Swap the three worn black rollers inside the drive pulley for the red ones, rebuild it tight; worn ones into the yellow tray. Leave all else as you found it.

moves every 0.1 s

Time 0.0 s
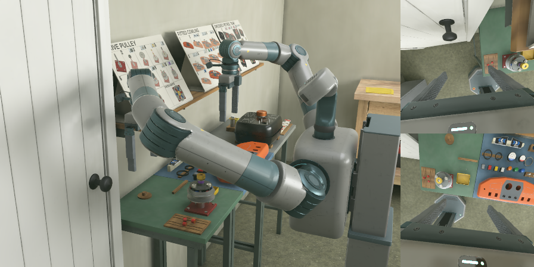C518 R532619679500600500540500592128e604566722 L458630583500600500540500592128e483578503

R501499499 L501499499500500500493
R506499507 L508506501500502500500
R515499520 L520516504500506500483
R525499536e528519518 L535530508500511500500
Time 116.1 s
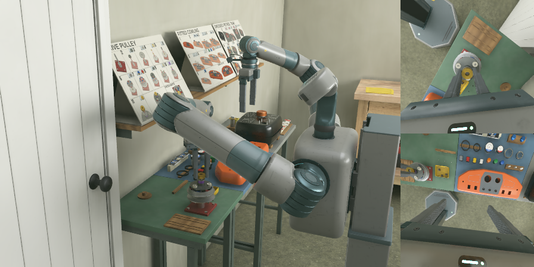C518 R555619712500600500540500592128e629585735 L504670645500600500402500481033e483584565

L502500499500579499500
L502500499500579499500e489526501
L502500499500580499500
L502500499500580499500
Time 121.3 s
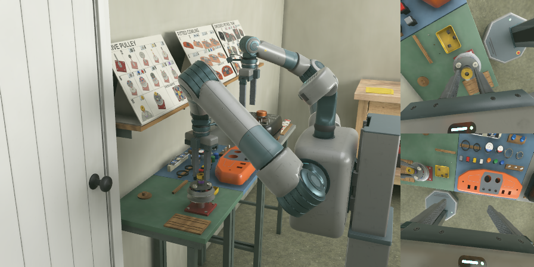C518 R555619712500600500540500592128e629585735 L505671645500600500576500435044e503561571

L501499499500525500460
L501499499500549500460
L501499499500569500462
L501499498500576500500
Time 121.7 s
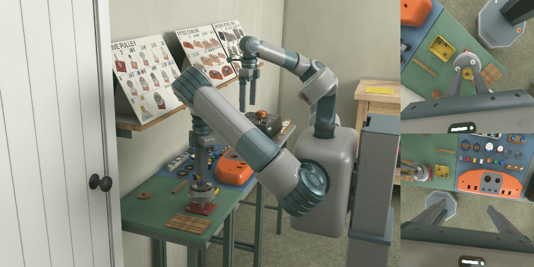C518 R555619712500600500540500592128e629585735 L505671645500600500535500406033e498565569

L501499498500578500500
L501499498500579499500
L501499499500579499500
L501499499500579499500e479531496
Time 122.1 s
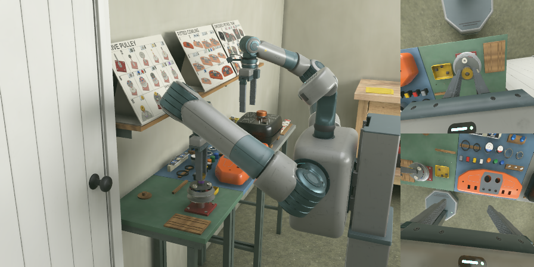C518 R555619712500600500540500592128e629585735 L505671645500600499451499413033e489575566

L501499499500578499500
L501499499500578500500
L501499499500579499500
L501499499500579499500e485528499
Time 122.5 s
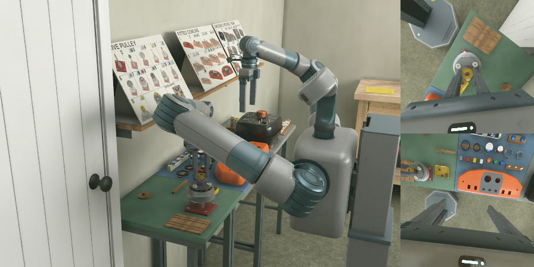C518 R555619712500600500540500592128e629585735 L504671645499600499402499481033e484584565

L502499499500579499500
L502499499501579499500
L502499499500579499500
L502499499500579499500e491524501
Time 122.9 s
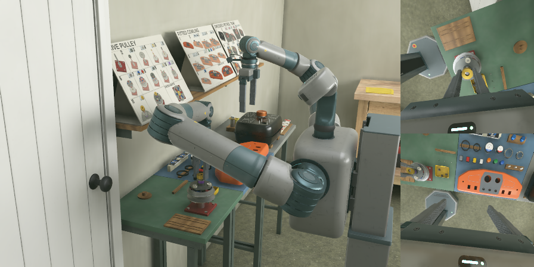C518 R555619712500600500540500592128e629585735 L504671645499600500423500563033e480592565

L502499499500579499500
L502499499500579499500
L503499499500579499500
L503499499500579499500e495520504
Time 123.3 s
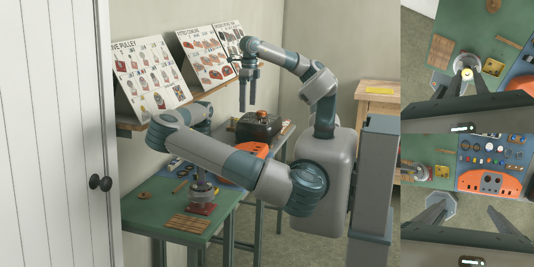C518 R555619712500600500540500592128e629585735 L504671645499600500499500600033e477599565

L503499499500579499500
L503500499499579500500
L503500498499579500500
L502500498499575500500e497516504
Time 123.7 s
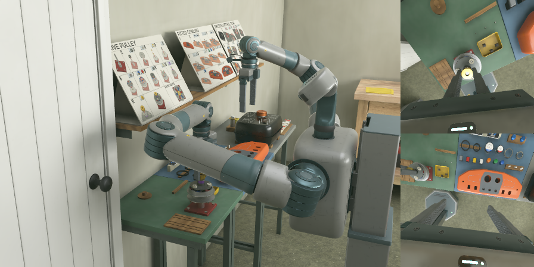C518 R555619712500600500540500592128e629585735 L504671645500600500576500566033e475605565

L502500498499555500500
hold
hold
L502500498500504500500
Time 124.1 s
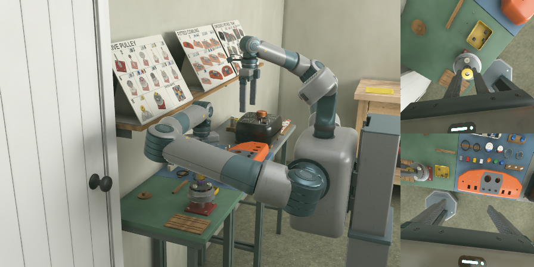C518 R555619712500600500540500592128e629585735 L504671645500600500594500534033e475607565

hold
hold
hold
L502500498500500500511
hold
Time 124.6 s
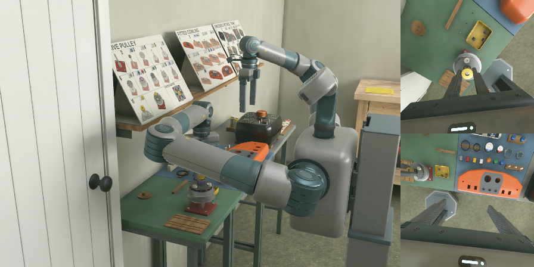C518 R555619712500600500540500592128e629585735 L504671645500600500595500533041e475607565

hold
hold
L501499499500487500500
L501498499500463500500
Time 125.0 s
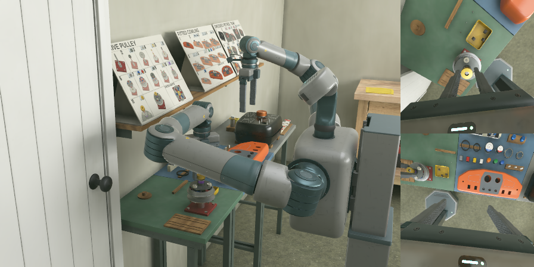C518 R555619712500600500540500592128e629585735 L505671645500600500594500533044e475607565

L501498499500441500500
L501498499500428500500e504485500
L501499499500424500500
L500499498500422500500
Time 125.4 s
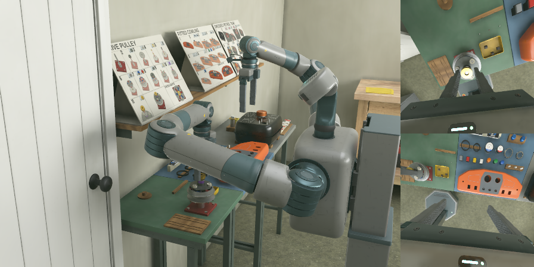C518 R555619712500600500540500592128e629585735 L505671645500600500549500587044e476603565

L500499498500421500500e505483499
L500499498501421500500
L500499499501421500500
L501499499501421500500e507480500
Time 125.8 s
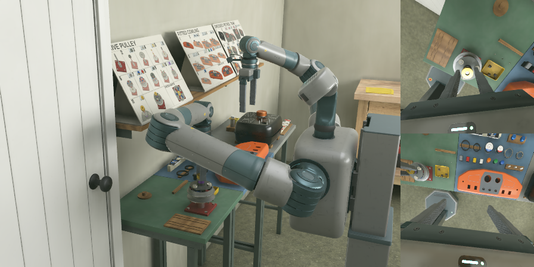C518 R555619712500600500540500592128e629585735 L505671645500600500476500597044e478597565

L501499499500421500500
L501499499500421500500
L500499499500421500500e510478501
L500499498500421500500
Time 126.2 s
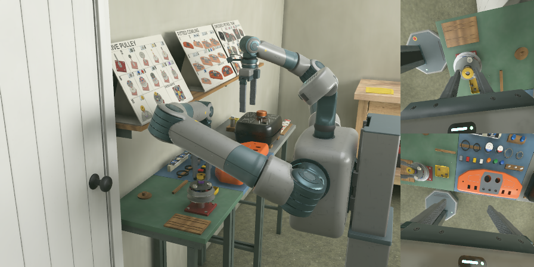C518 R555619712500600500540500592128e629585735 L505671645500600499406500533044e480590565

L500499499501422500500
L501499499501422500500
L501499499500422501500e516474504
L501499498500421501500
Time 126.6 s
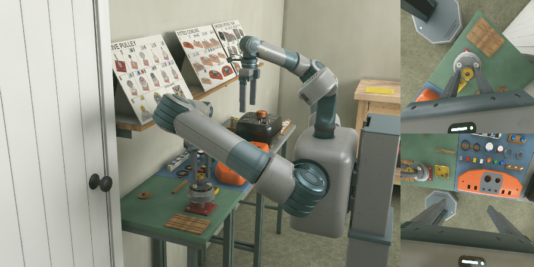C518 R555619712500600500540500592128e629585735 L505671645500600500414500450044e484583565

L500498498500421500500
L500498498500421500500
L500499498500421500500e522472508
L500499499500421500500
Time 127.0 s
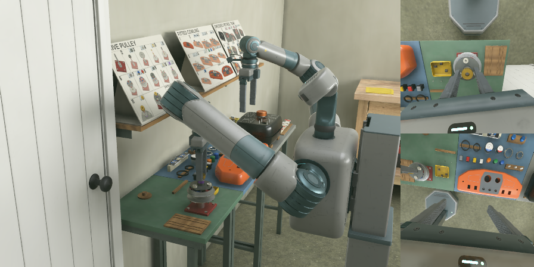C518 R555619712500600500540500592128e629585735 L505671645500600500472500404044e491574567

L501499499500421501500
L501499499500421501500
L500499499500434500500
L500498499500458500500
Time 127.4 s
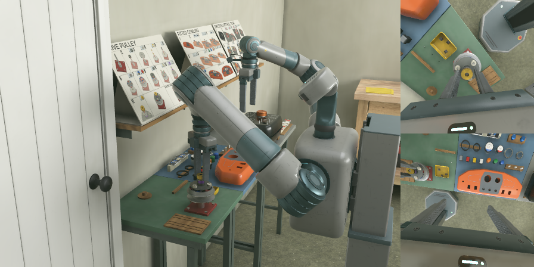C518 R555619712500600500540500592128e629585735 L505671645500600500563500422044e500564570

L500498498500480500500
L500499498
hold
hold
